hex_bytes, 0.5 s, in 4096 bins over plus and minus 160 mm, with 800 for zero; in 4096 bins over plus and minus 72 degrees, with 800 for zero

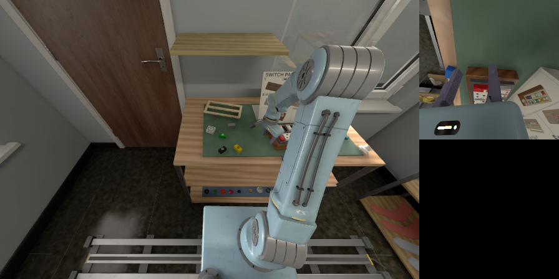R 286 542 490, 0 100 0, -45 0 90, 51. Base. Camera 636, 0 77 64, 100 0 0

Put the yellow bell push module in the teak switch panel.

D3B9AD8BB80980272F4A0800800800
